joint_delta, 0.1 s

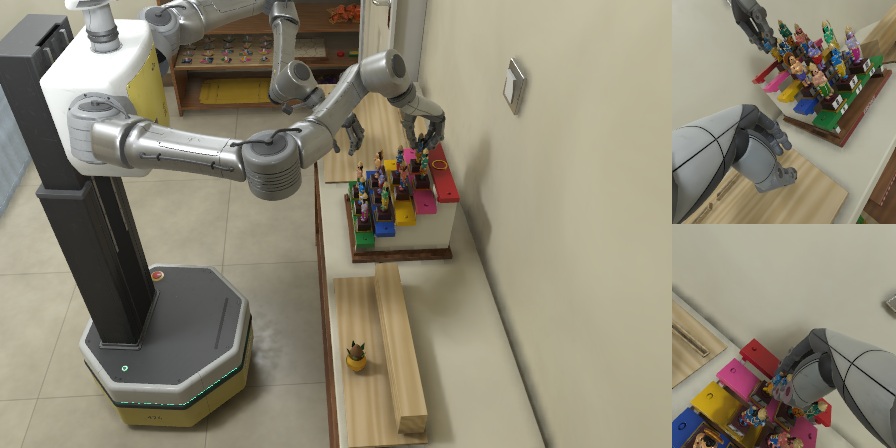R joints 86 39 -69 89 62 -73 57, 773 -41 243, 0 -3 -100, 97 23 -1, 10, tips 16 37 135, 25 65 136, 7 61 136, -11 57 131. L joints 76 64 -99 132 15 -59 97, 590 124 101, 20 -7 -98, -93 31 -21, 27, tips 15 -29 134, 25 -72 135, 6 -73 135, -11 -73 131. Torso joints 669. Base. Camera 605 -1189 1045, -2 73 -68, 100 4 1

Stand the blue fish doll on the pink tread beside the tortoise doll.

R500500500500500500500501t500499499i500501499m500500500r500502500 L500500500500500500500499t500501500i500501500m500501500 B500500500
